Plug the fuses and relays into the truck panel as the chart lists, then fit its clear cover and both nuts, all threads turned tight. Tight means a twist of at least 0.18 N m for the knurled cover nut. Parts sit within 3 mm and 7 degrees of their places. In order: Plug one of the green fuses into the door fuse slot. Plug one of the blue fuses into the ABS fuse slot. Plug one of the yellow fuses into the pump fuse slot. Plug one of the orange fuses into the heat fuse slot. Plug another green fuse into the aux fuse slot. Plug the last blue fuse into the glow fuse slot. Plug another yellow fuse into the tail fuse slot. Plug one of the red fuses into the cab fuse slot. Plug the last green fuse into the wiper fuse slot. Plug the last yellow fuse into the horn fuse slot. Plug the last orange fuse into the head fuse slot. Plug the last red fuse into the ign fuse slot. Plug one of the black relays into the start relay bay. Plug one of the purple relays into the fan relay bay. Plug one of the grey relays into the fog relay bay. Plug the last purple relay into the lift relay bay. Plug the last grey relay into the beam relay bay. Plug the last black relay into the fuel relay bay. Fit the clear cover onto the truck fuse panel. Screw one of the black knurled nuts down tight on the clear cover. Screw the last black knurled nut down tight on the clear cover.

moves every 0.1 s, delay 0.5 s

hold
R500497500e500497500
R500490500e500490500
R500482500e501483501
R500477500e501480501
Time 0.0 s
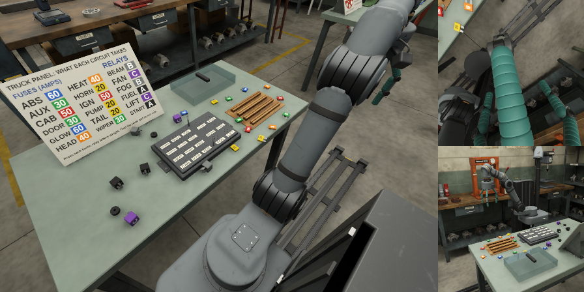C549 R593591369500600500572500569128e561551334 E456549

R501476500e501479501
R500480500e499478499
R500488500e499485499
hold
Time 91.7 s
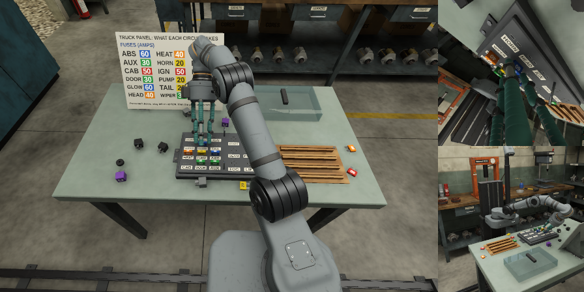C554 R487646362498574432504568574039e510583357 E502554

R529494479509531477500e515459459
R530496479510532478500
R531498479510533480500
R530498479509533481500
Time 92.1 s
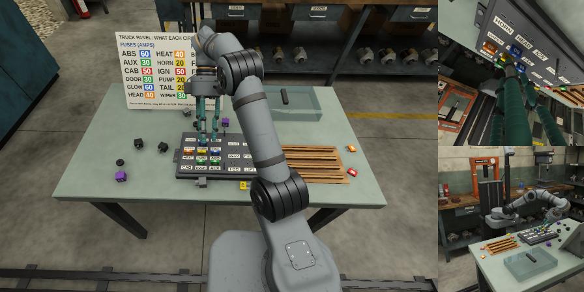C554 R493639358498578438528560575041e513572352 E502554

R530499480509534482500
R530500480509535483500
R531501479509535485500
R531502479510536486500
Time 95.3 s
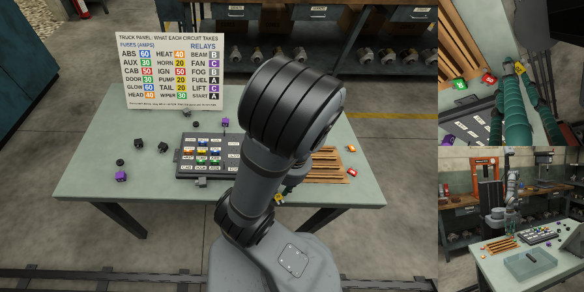C554 R548660318501600500535500406046e521541290 E502554

R500501500500499500489
hold
hold
hold
R500501500500500500507
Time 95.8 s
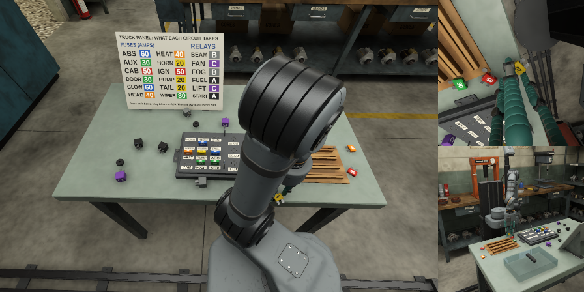C554 R548660318501600500535500406039e521541291 E502554

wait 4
R499493500499499500500
R498485500498494500500
R494481501496481501500
R490482501492469502500
R487486502489460503500e498503505
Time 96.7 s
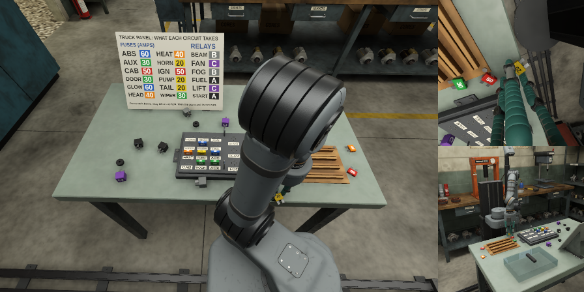C554 R548660318501600500535500406035e521541290 E502554

R486489502489456506500e501504510
R485491500489454508500
R486493501489454510500
R486495502488455512500
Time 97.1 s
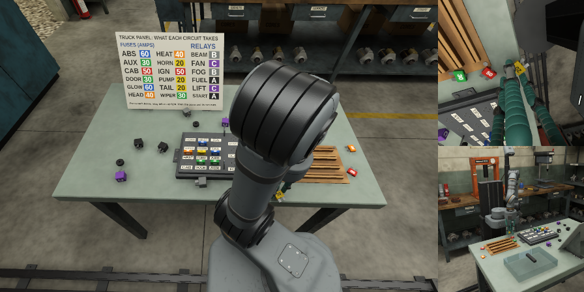C554 R547654319501600497547497412035e518541288 E502554

R486495502488455514500
R486496501489456516500
R486497501489457517500
R486498501489457519500
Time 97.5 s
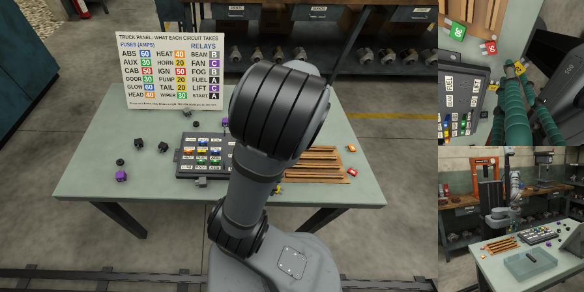C554 R541649319500598482590492458035e517542291 E502554

R485499501489458521500
R485500501489460524500
R486501501490461525500
R488503501491465524500
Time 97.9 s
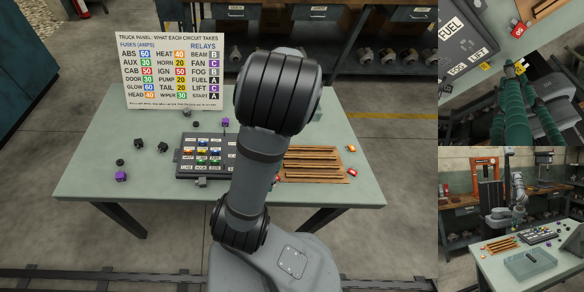C554 R535647320499594465597510524035e519544300 E502554

R489505500492471521500
R492507500495481515500
R496508500497490508500
R499505500499496504500
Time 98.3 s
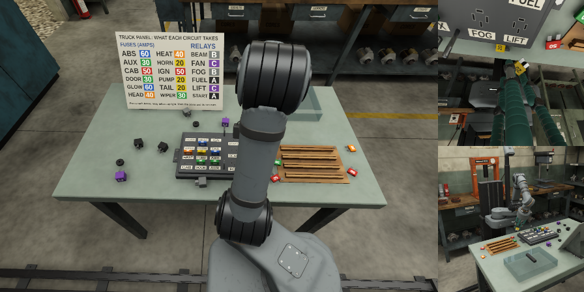C554 R529646320499586449557542571035e520547312 E502554

hold
R500500500501500500500
hold
R500501500
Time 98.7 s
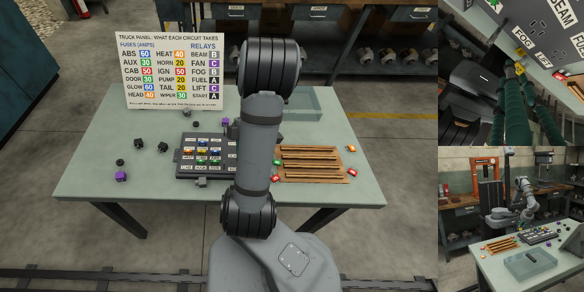C554 R524648320498579439508561579035e520550322 E502554

R500503503500499500500
R499504506
R499500509
R499495511
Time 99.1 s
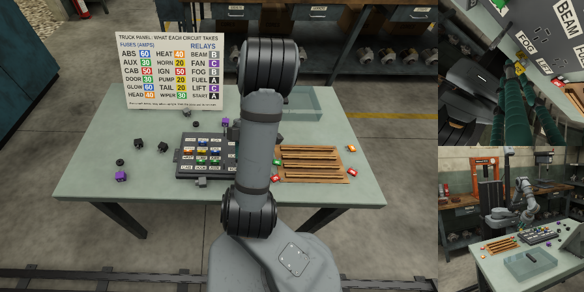C554 R524649321498579438503562579035e520551323 E502554

R500494513
R501495515
R501497513e499503502
R501499510
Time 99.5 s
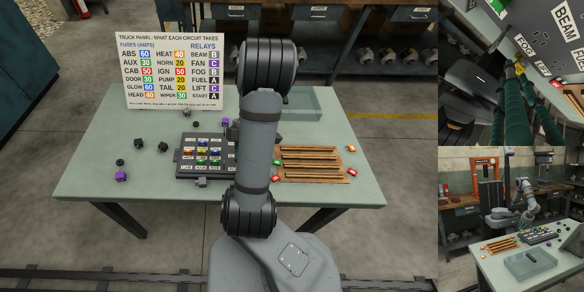C554 R524650322498579438502562579035e520552325 E502554

hold
R500499503502500500490
R500495501
R499488501
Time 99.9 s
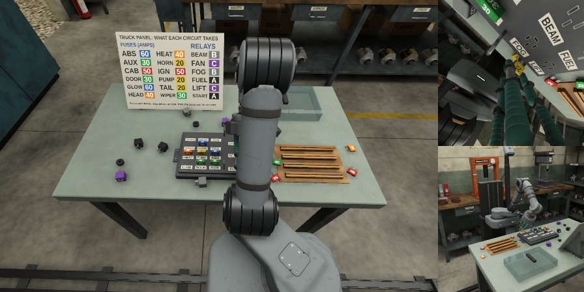C554 R523648327498578438502562578035e521553328 E502554

R495478505
R489472510
R481476520500500500500
R474483530501500500500
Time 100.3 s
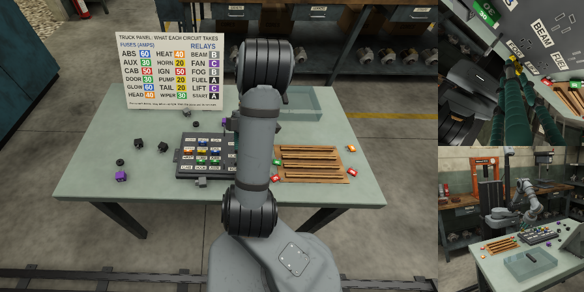C554 R524647328498578438502562578035e520554328 E502554

R471491536
R471496537501500501500
R471502537502500501500
R471507536503501501500
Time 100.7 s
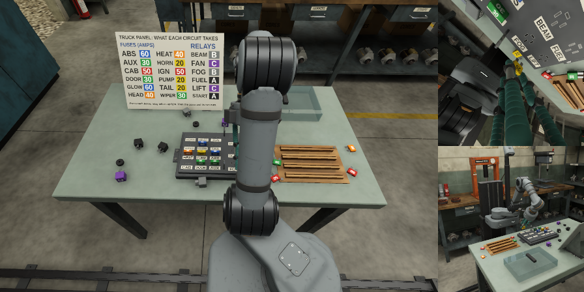C554 R521639331498580440502560580034e520551324 E502554

R475514531
R482519524502500501500
R490519514
R496514505
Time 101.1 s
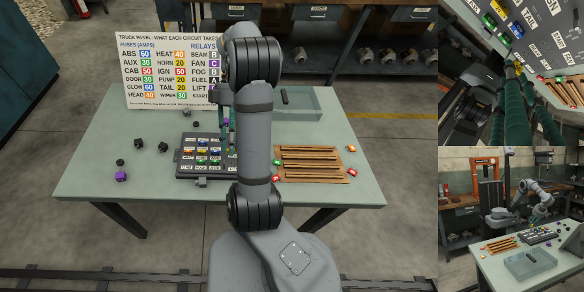C554 R510634345499580440502560580034e516556333 E502554

R499507501
hold
R500501500
hold
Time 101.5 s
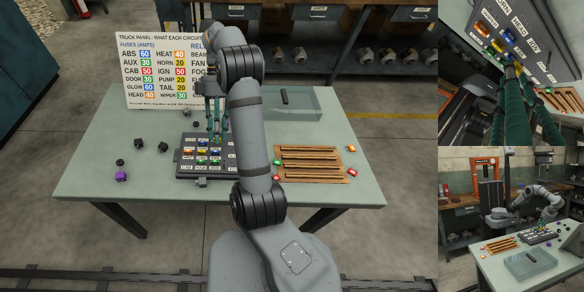C554 R500639358499582442502558582034e512566344 E502554

hold
hold
R501501502497501500500
R501503503495501500500
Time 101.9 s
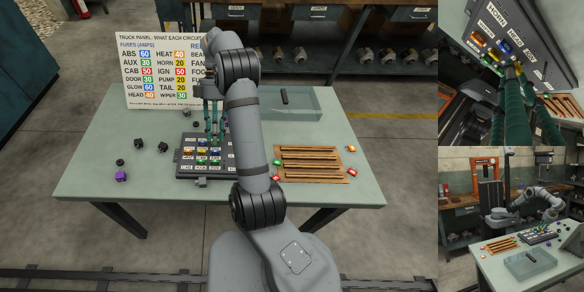C554 R499642360498582443502557582034e511567346 E502554

R501503502496501501500
hold
R499503499500500500500
R500506500
R500506501
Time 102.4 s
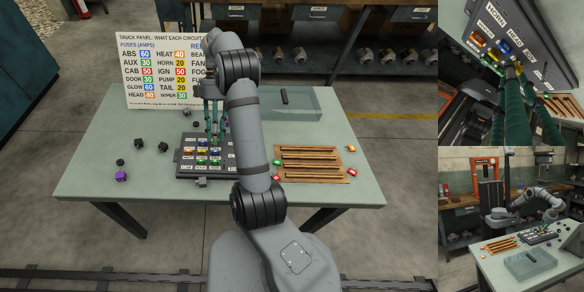C554 R499643360498581441502559581034e511568347 E502554

hold
hold
hold
hold
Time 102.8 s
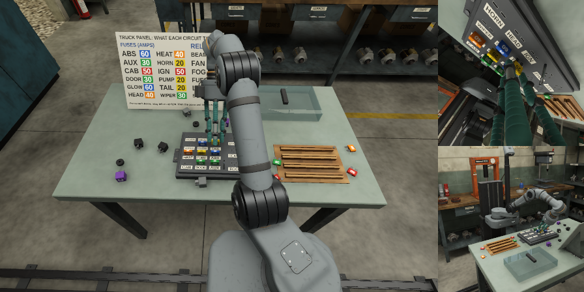C554 R499644361498579439502561579034e512571350 E502554

hold
R500505500
R500508500
R500510500499500501500
R500512500
R500510500
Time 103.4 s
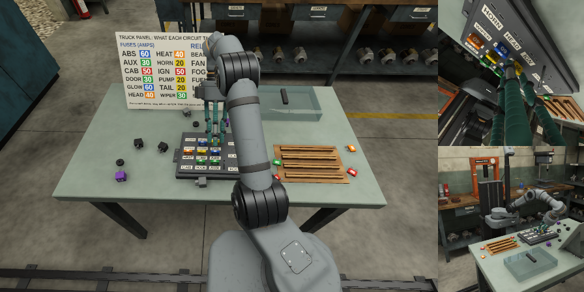C554 R499645361498579439502561579034e512571350 E502554

R500508500
R500504500
R500500500
hold
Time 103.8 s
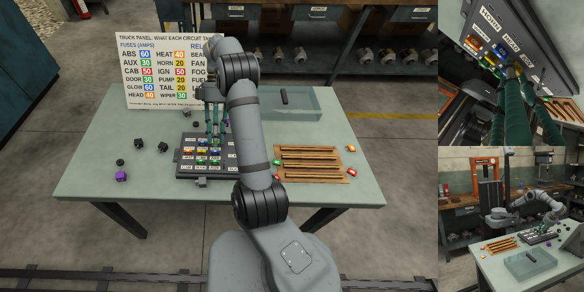C554 R499647361497579439502561579034e512572351 E502554

hold
hold
hold
R500500500500500500510
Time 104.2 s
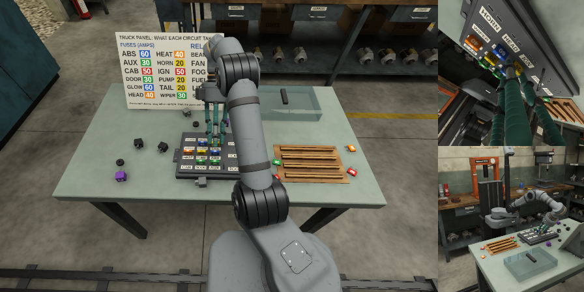C554 R499647361497579438502562579034e512573351 E502554

R500500500500500500505
hold
hold
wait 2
R500492500
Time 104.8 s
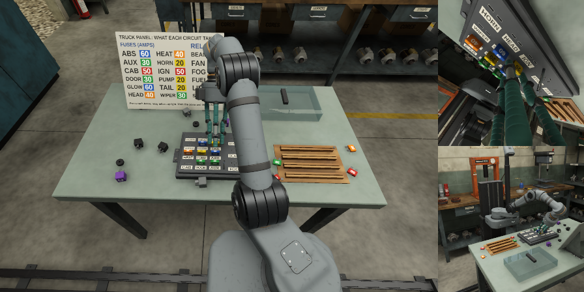C554 R499647361497579439502561579034e512572350 E502554

R502485499501501500500e501493495
R516483497503502499500e506485487
R531484493505504497507
R546488491506506495500
R555492489508507494500
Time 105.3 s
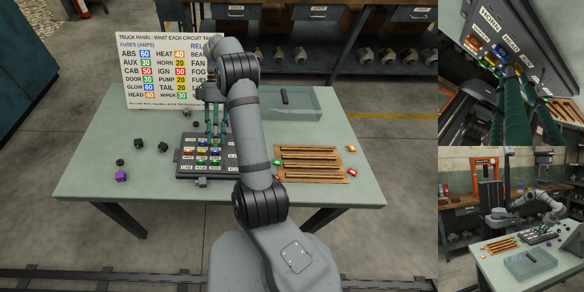C554 R499647361497579439502562579039e512572350 E502554

R558495488508507494500
R558497487509507495500
R559499488509508495500
R559500488509509494500
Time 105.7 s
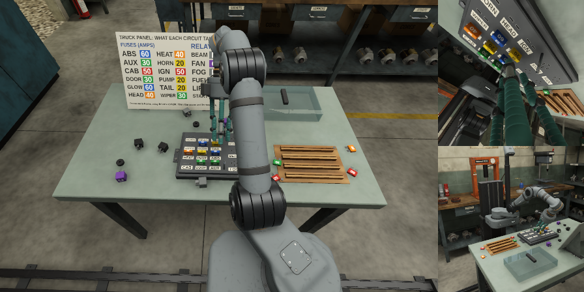C554 R506640359497582442505558581040e515566345 E502554

R560501488508508494500
R560501488508508495500e519493480
R559502488509508496500
R558503488509508496500
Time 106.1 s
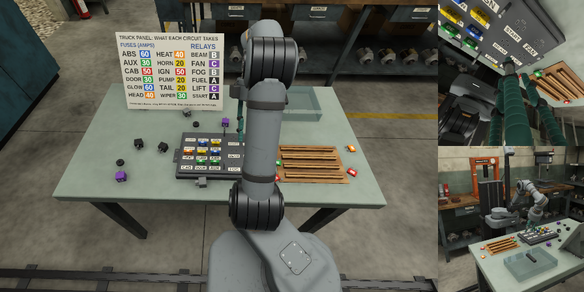C554 R530638354497589454519546587046e526555333 E502554

R559504488509509496500
R559505488509509496500
R559505487509509497500
R558506487509509497500
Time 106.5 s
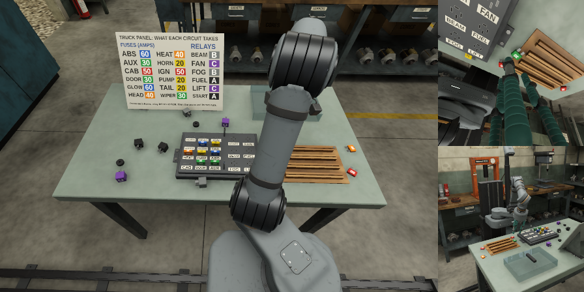C554 R555638348498594466533533589046e535549322 E502554

R558509488509509497500
R556512488509509498500
R549514490508508498500
R541515492507506498500
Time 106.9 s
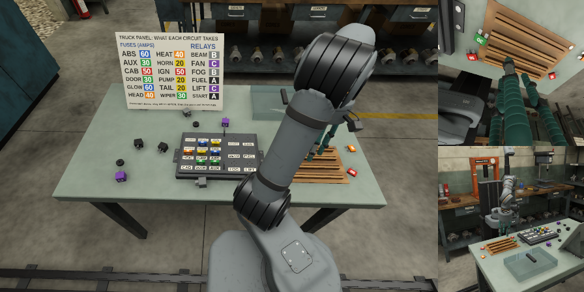C554 R580640343499598480546519587046e545547316 E502554

R526514495505504499500
R513512497
R504507500
hold
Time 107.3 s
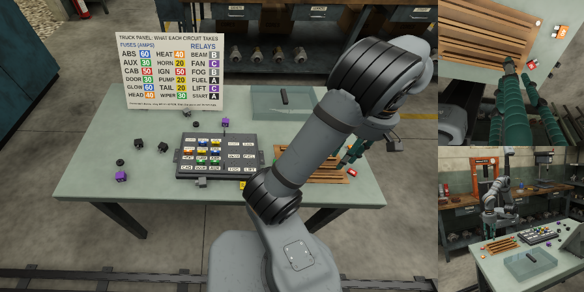C554 R605644338499600493558506581046e559548313 E502554

hold
hold
R500500500500500499467
hold
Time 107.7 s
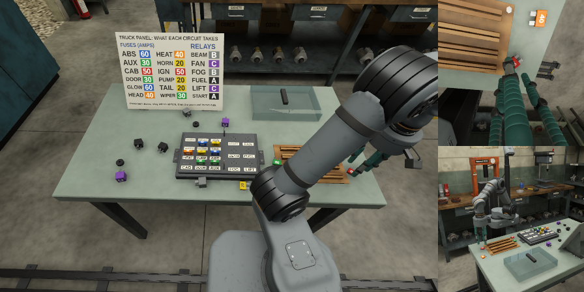C554 R617650335500600500563500578046e569551313 E502554

hold
hold
hold
hold
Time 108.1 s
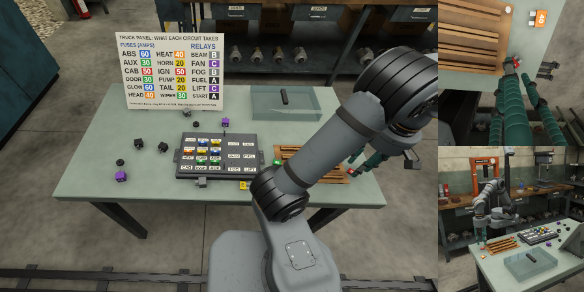C554 R617650335500600500563500578046e569551313 E502554

hold
hold
R500501500
R501505501500502500500
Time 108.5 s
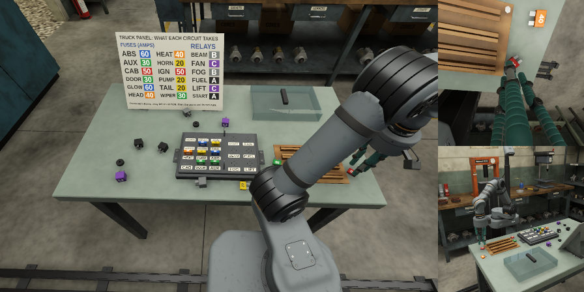C554 R617650335501600500563499578026e568551313 E502554

R501510501500504500500
R501515501500504500500
R501518501e506510504
R500515501
R500509500500500500500
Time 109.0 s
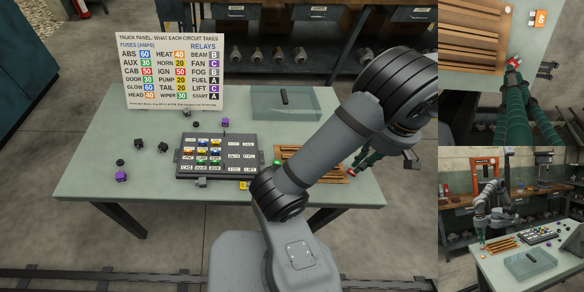C554 R618650335501600500563499578013e568551313 E502554

R502504498
R504503495
R507503492500498500500
R509503490500497500500
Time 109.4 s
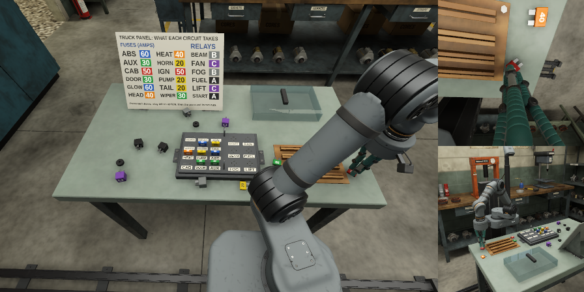C554 R618656335501600500566500575013e571554314 E502554

R508503490499497500500
R505503493499497500500
R503503496
hold
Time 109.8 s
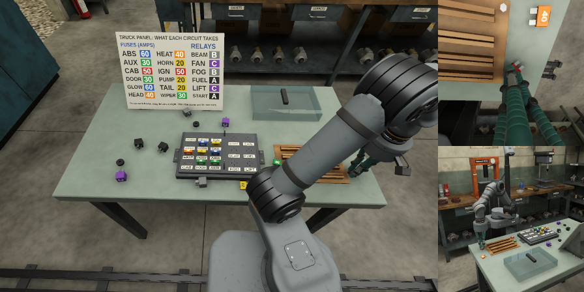C554 R619658335501600500566499575013e572554314 E502554

hold
hold
R500497500
R499491499499500500533
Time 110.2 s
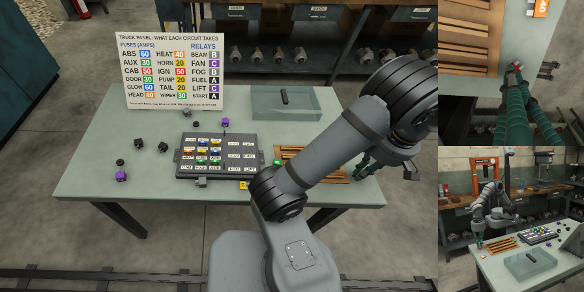C554 R622658332501600501563499578013e574554313 E502554

R498482498500500500500
R496478495
R497488495
R497501496
R498505498
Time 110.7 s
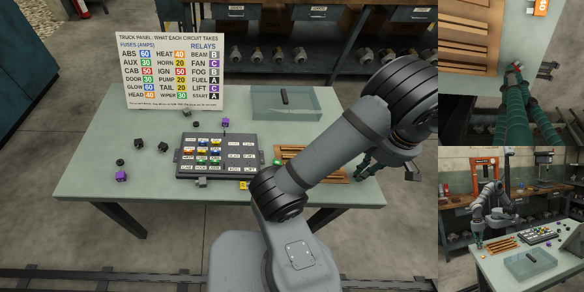C554 R622658331501600500563499578013e574554312 E502554

hold
hold
hold
R501505500499500501500
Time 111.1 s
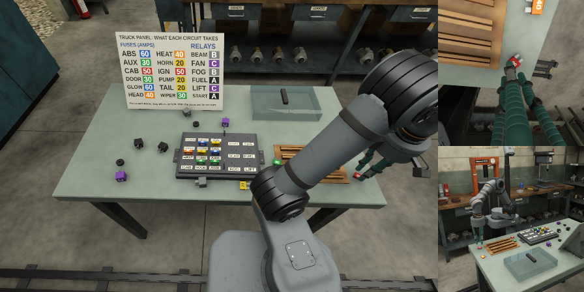C554 R621651330501600501563499578033e570551311 E502554

R501510500498501501500
R501515500
R500516500
R499513500
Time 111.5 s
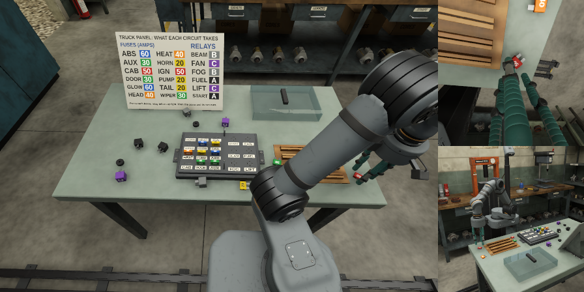C554 R620652329501600500563499578046e570551310 E502554

R500508500
R500504500
hold
R500501500500500500486
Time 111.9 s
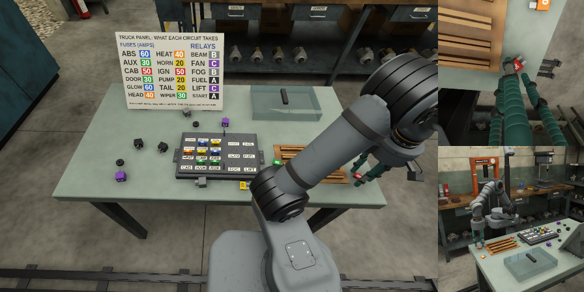C554 R620657329500600498563501577046e572553312 E502554

hold
hold
hold
hold
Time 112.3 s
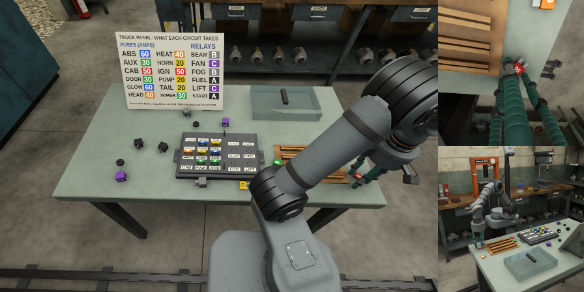C554 R620659329500600499563501577046e574554312 E502554

hold
hold
hold
R499492500
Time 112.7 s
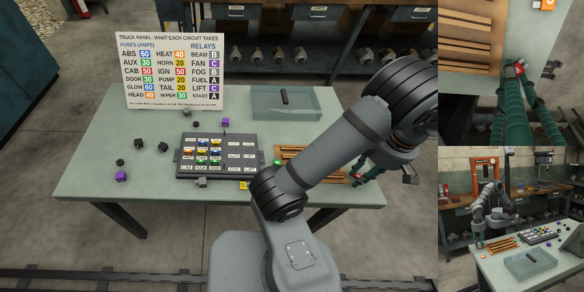C554 R620660329500600499563501577035e574554312 E502554

R495484500499499500500
R480476500496497500500
R463473499494495500500
R449475498492493500500
R441480497490493501500
R437485497489492502500
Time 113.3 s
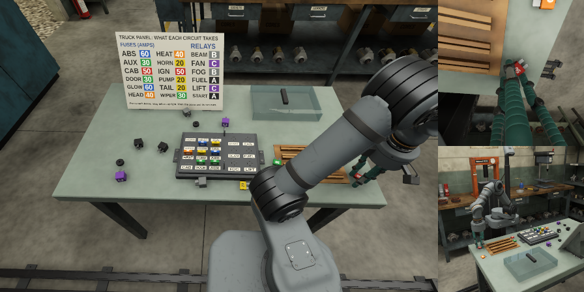C554 R620658329500600499563501577035e573554312 E502554

R436488497489492503500
R435490497490492503500
R435492497490492503500
R435494496489492504500
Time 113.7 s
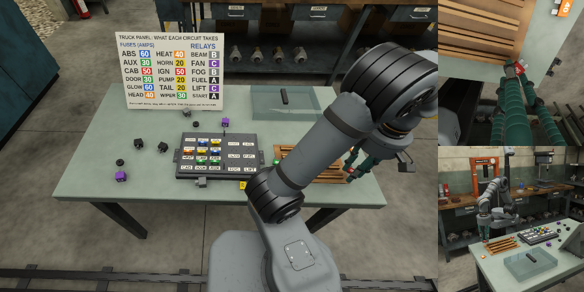C554 R606648329501600492558506581035e559548310 E502554

R435495496489492504500
R435496497490493504500e473503503
R435497497490493505500e475505506
R434499496490493505500
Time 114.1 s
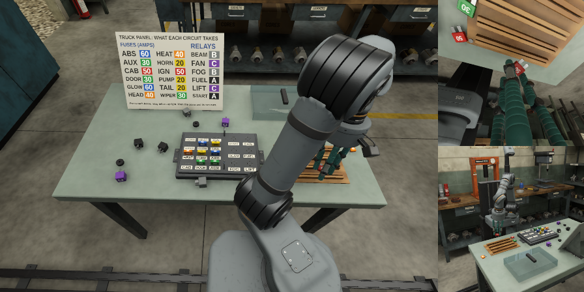C554 R579642328500597477548520586035e541544308 E502554

R436500497490493505500
R435500497490493505500
R435501496490493506500
R435502496490493506500
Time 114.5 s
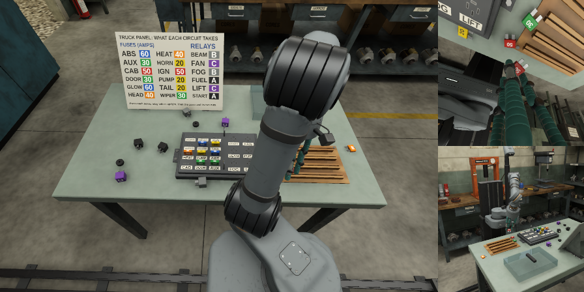C554 R552640326500593463537534587035e528544307 E502554

R435504496490493506500
R435507496490494506500
R436509496490495507500
R443512497492496507500e470524519
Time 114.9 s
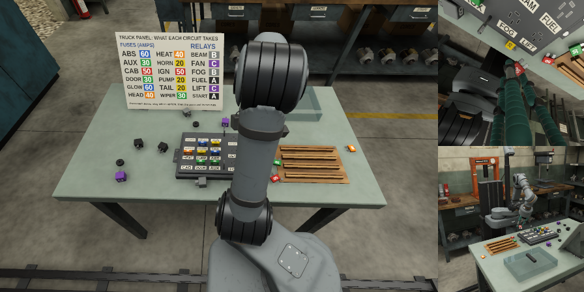C554 R524639325500586450525549584035e517547311 E502554

R453514497494496506500e472524514
R470515497496498504500
R486514499
R496509501500501502500
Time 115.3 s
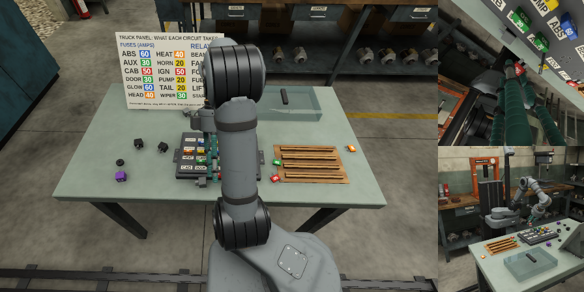C554 R497641324500578437512563577035e505553321 E502554

hold
hold
hold
R499502503
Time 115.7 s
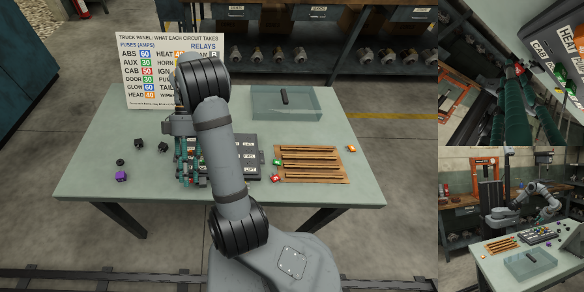C554 R477646322500571429503571571035e494563328 E502554

R499504507500500499500
R499502510
R500499513501500499500
R500497513
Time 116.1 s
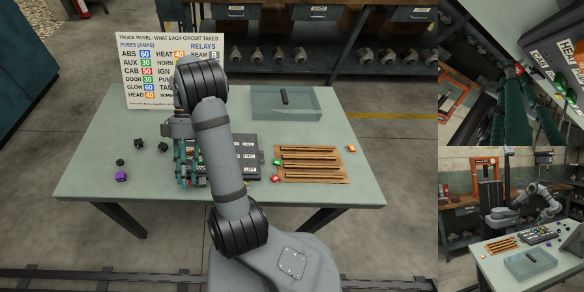C554 R476649323498570429502571570035e493564329 E502554

R501496514
R501498514501500501507
R501499510
R501500505
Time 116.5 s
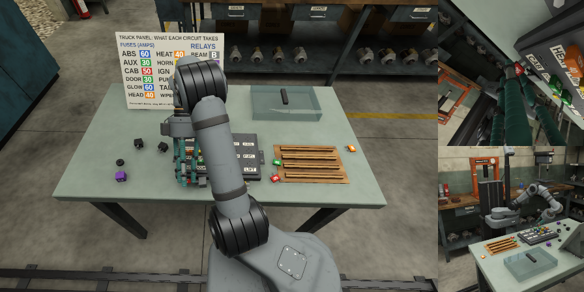C554 R476650325499570429503571570035e493566331 E502554

R501499503501500500490
R501495502
R500489502
R499481507
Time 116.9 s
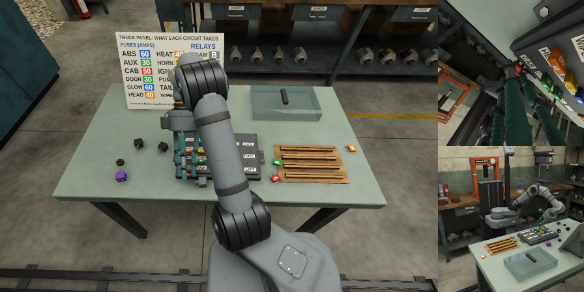C554 R476648330499570429503571570035e493567334 E502554

R498478514502500499500
R498487522503500499500
R497499526503500500500
R498507519
